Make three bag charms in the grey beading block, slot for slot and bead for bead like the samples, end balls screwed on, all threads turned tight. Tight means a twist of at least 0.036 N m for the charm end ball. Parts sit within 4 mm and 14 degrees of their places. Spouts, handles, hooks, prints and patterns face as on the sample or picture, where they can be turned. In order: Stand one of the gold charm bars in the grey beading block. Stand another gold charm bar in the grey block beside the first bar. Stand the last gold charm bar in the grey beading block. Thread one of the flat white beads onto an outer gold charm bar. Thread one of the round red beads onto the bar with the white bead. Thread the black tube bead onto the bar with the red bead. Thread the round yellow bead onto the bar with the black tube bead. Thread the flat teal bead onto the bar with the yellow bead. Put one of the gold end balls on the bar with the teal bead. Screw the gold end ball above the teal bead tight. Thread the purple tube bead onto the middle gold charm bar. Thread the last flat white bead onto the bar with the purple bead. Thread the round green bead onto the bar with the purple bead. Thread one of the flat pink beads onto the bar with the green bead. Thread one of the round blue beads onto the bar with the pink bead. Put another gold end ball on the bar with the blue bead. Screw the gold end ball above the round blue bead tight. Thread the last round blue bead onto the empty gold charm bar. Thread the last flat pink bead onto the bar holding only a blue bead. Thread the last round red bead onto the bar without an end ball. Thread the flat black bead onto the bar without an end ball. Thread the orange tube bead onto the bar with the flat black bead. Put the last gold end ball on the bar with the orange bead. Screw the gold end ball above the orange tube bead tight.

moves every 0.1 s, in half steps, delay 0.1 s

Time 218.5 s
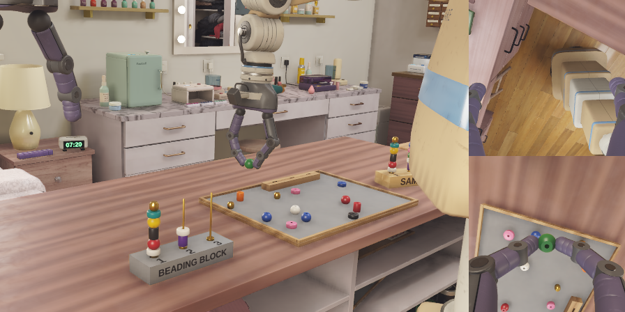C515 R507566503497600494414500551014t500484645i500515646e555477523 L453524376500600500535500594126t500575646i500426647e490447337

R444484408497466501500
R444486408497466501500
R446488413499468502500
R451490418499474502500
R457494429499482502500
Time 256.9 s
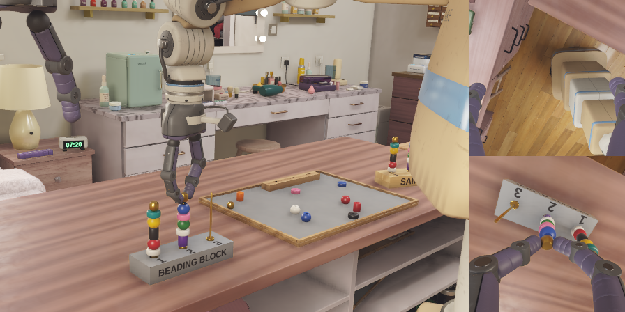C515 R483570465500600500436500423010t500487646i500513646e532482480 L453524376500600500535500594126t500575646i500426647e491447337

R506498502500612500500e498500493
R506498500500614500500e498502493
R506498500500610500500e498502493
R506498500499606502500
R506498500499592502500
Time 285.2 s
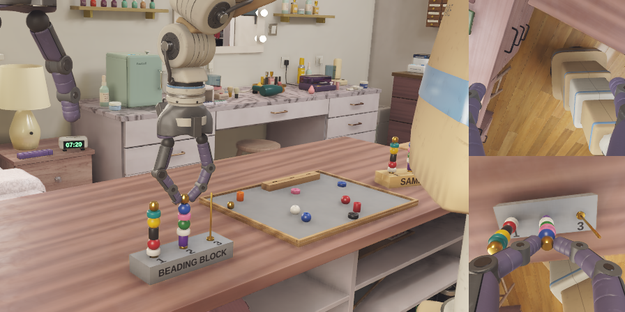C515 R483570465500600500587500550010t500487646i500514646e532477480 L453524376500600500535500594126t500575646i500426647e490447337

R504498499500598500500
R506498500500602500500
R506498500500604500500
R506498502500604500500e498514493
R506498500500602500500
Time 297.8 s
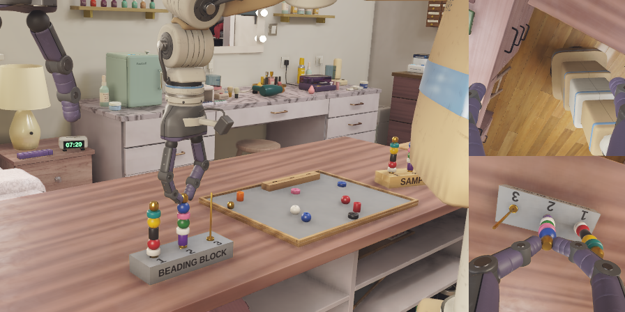C515 R483570465500600500442500419008t500488645i500512645e531482480 L453524376500600500535500594126t500575646i500426647e490446337

hold
R506498502500502500500
R506498502500508500500
R506496500500512500500
R506496500500514500500
R506498500500516500500t500522488
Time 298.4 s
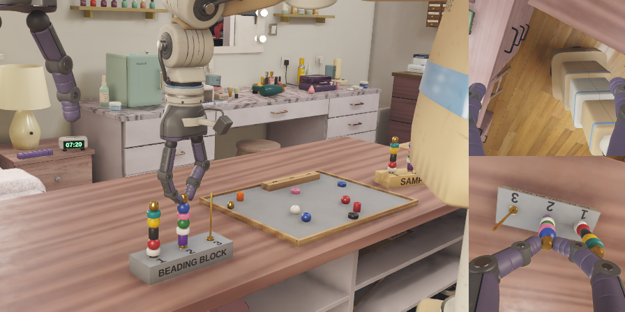C515 R483570465500600500438500422008t500488645i500512645e531483479 L453524376500600500535500594126t500575646i500426647e490446337

hold
hold
R506496502t500516492i500476488
Rt500510496i500484494
Rt500507497i500489496
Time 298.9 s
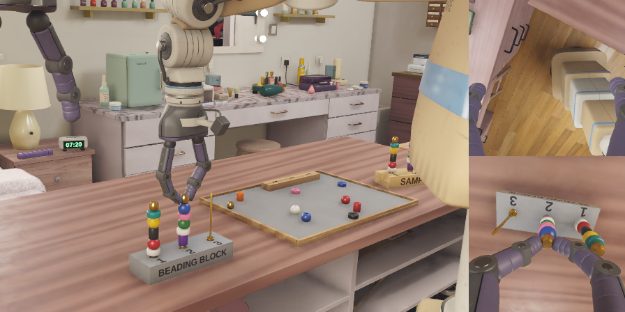C515 R483570465500600500433500426007t500488645i500512645e531483479 L453524376500600500535500594126t500575646i500426647e490446337

Rt500503499i500496499
Rt500499500i500500499
Rt500498500i500503500
Rt500496499i500504499
Rt500492500i500508500
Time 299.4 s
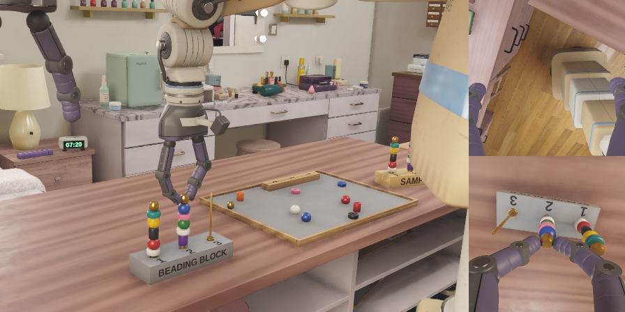C515 R483570465500600500433500426013t500485645i500515646e531483479 L453524376500600500535500594126t500575646i500426647e490446337

hold
Rt500495501
R508496501i500503501
R511492498e499490504
R518486496e506482513
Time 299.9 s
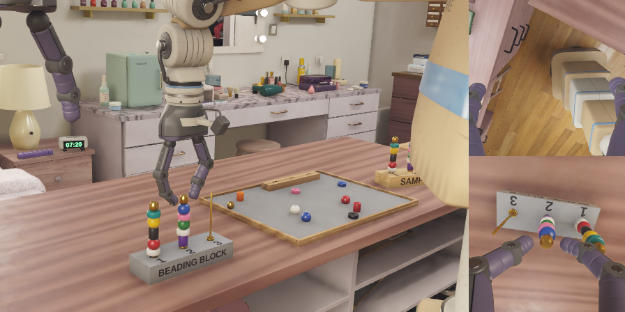C515 R483570465500600500433500426028t500477646i500522646e532482480 L453524376500600500535500594126t500575646i500426647e490447337

R534480495t500499500e506478532
R549474501e511470551
R566480517500502500500e521468567
R578490537500504500500e529478579
R582500555498506499500
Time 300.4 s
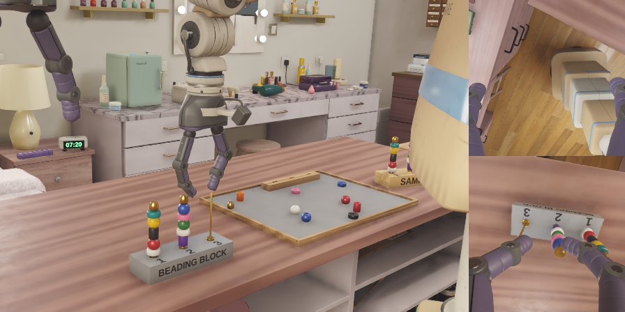C515 R494566466499600501433500426030t500477646i500523647e536474496 L453524376500600500535500594126t500575646i500426647e490447337

R583508566498506499500
R579518571499504497500
R574520573501504498500
R572522577501506498500
R570524576
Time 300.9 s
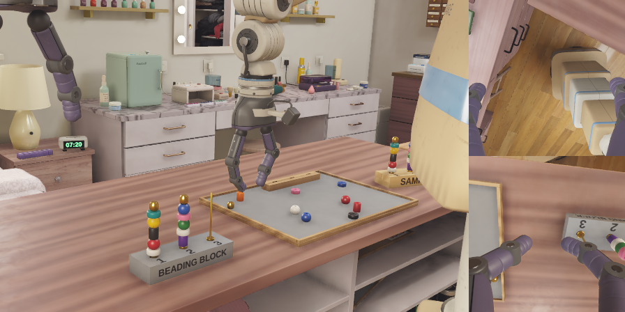C515 R512569482499600500429500429030t500477646i500523647e547476515 L453524376500600500535500594126t500575646i500426647e490447337

R570528576501504498500e565512562
R568530576500506500500
R564530570500506500500
R559532566501504498500
R552532557501504498500
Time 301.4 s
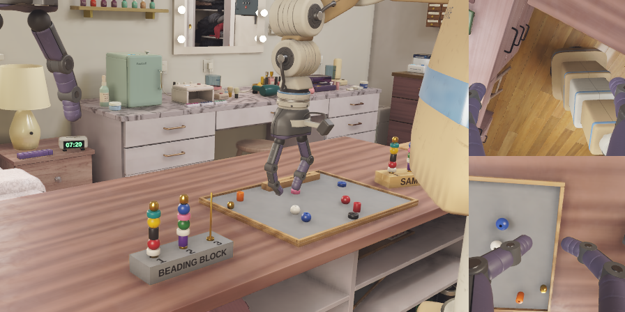C515 R531578504500600500426500433030t500476646i500523647e570481533 L453524376500600500535500594126t500575646i500426647e490447337

R543530545
R532528535
R522526523
R513520511
R506512502
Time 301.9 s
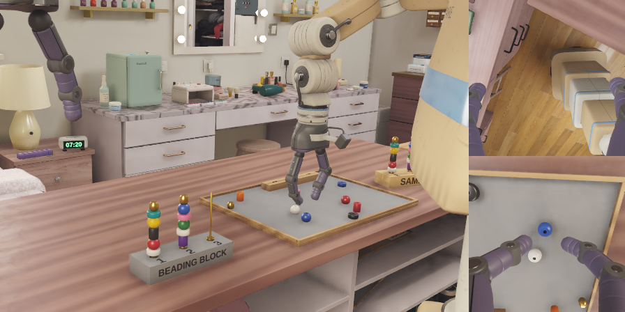C515 R540586514500600500425500434030t500476646i500523647e578486537 L453524376500600500535500594126t500575646i500426647e490447337

R503504499
hold
hold
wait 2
R499496497
R498496495
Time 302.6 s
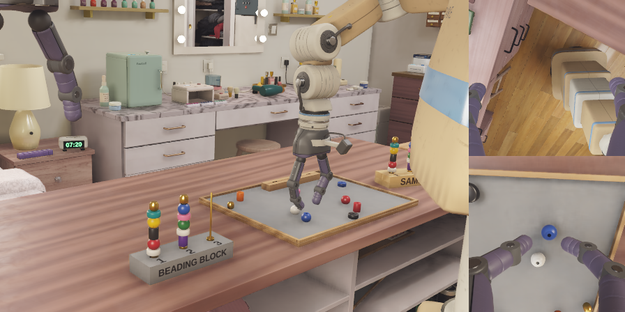C515 R541588515500600500425500434030t500476646i500523647e578486537 L453524376500600500535500594126t500575646i500426647e490447337

hold
hold
R501498498
hold
R501500498
R501504498
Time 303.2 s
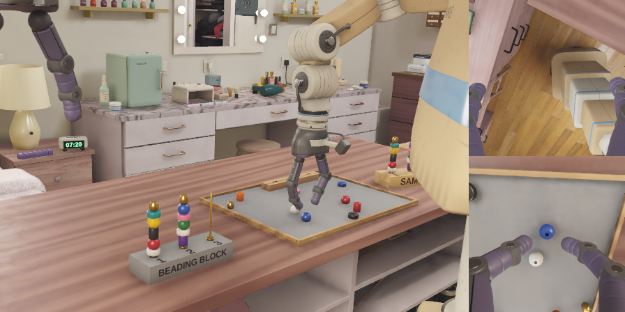C515 R540588514500600500425500434030t500476646i500523647e577486537 L453524376500600500535500594126t500575646i500426647e490447337

R503510499
R503518497
R501522496
R501520498
R501514498
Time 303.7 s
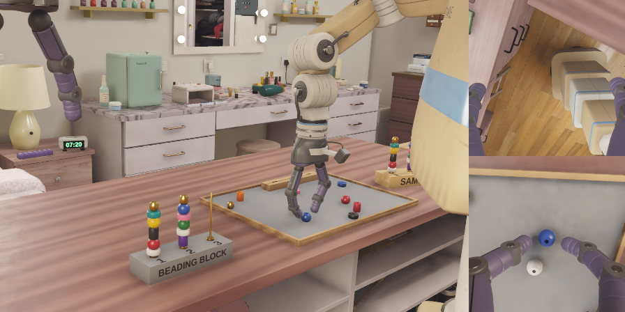C515 R540593514501600500425500434030t500476646i500523647e576489536 L453524376500600500535500594126t500575646i500426647e490447337

R503508499
hold
hold
R501498498
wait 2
Rt500504500i500495500
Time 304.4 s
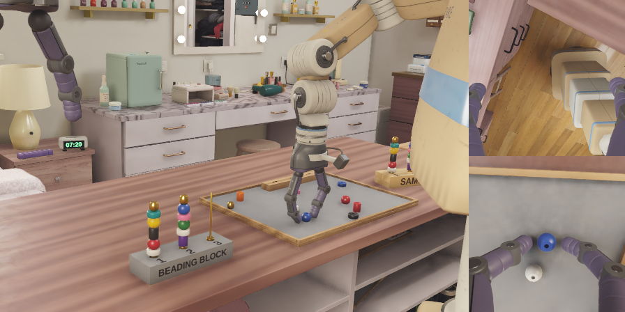C515 R540595514500600500425500434030t500476646i500523647e576490536 L453524376500600500535500594126t500575646i500426647e490447337

hold
Rt500504500i500495500
Rt500504500i500495500
Rt500502500i500499500
Rt500503499i500494498
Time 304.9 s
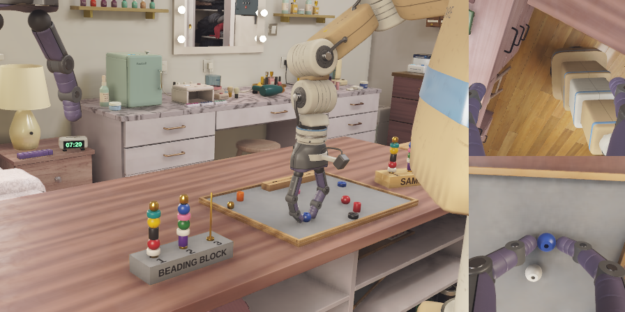C515 R540595514500600500425500434018t500482646i500517647e576490536 L453524376500600500535500594126t500575646i500426647e490447337

Rt500505498i500491497
hold
R503492497i500493498
R503484497
R498472495
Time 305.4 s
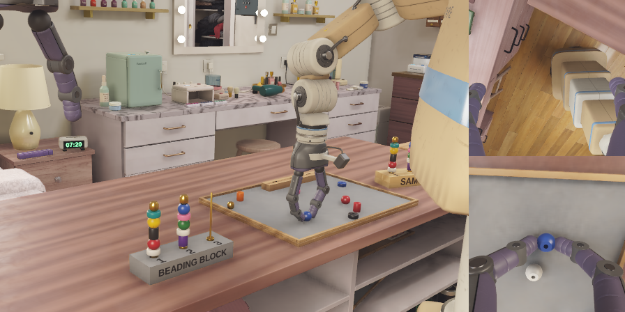C515 R540594514500600500425500434015t500483645i500515646e576490536 L453524376500600500535500594126t500575646i500426647e490447337

R489456490500498500500
R477442477500486500500
R462436463500470500500
R449436452500458500500e444460473
R437438443500450500500e429456460
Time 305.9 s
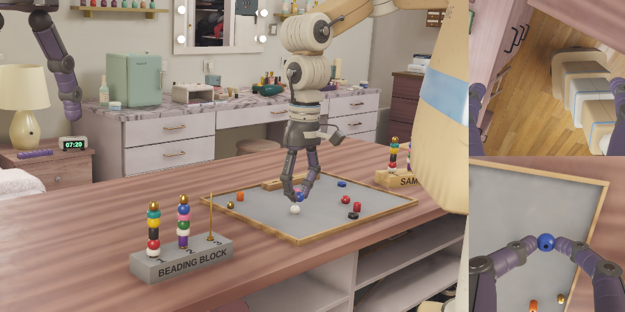C515 R533581509500600500435500424015t500483645i500515646e573484535 L453524376500600500535500594126t500575646i500426647e490447337

R432446440500448500500
R432452435500448500500
R430456434500448500500
R428458436500448500500
R428460436500450500500
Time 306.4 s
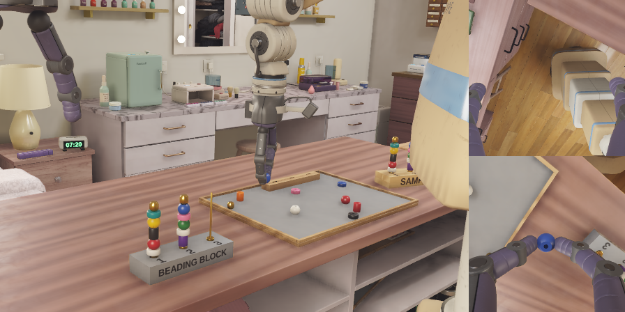C515 R513567491500600500483500402015t500483645i500515646e551474519 L453524376500600500535500594126t500575646i500426647e490447337

R431464437500452500500
R438470442499458502500
R446478449499466502500
R455488460501476503500
R465498468
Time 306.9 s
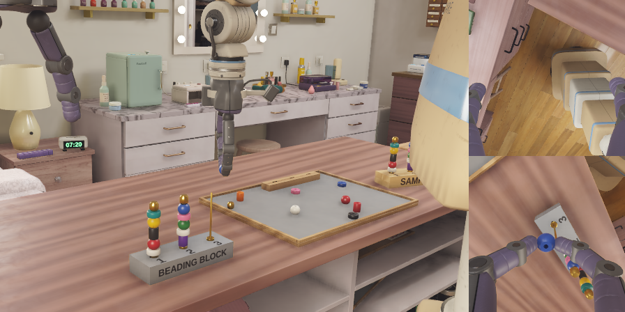C515 R496561477500600500518500402015t500483645i500515646e539470501 L453524376500600500535500594126t500575646i500426647e490447337

R478504479
R489508490
R499506497
R504502499
hold
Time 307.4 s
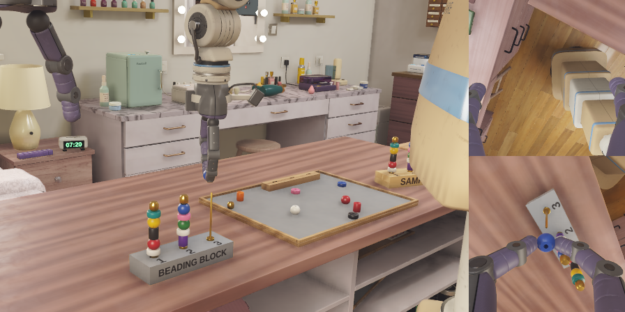C515 R492563473500600500519500402015t500483645i500515646e537472496 L453524376500600500535500594126t500575646i500426647e490447337

hold
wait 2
R504498501
R505498504
hold
hold
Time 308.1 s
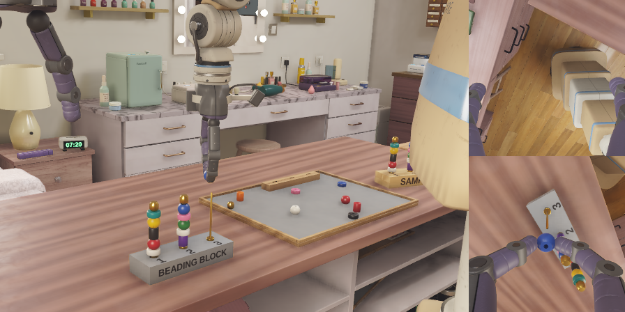C515 R492563474500600500518500402015t500483645i500515646e537472497 L453524376500600500535500594126t500575646i500426647e490447337

R504498499
hold
R504500499
R506504500
R509510499
R509514499
R507516498
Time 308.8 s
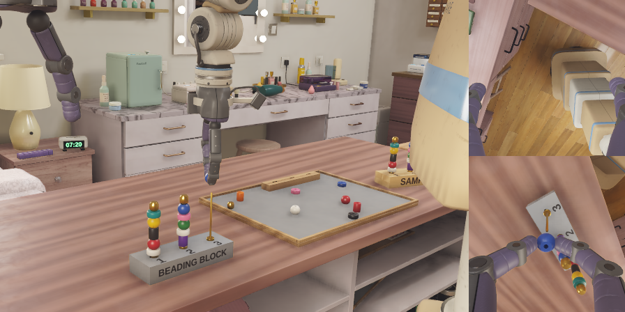C515 R493565474500600500519500402015t500483645i500515646e537473498 L453524376500600500535500594126t500575646i500426647e490447337

R506514500
R504508501500498500500
R504506501
R504508499500500500500
R504508499
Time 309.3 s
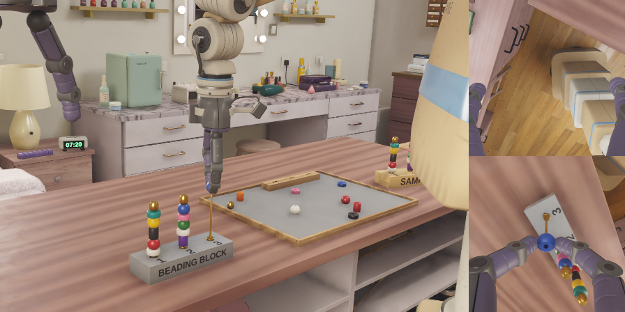C515 R494568474500600500519500402015t500483645i500515646e537475497 L453524376500600500535500594126t500575646i500426647e490447337

R504512501
R504516501
R503522499
R503524499
R504530499e495518490
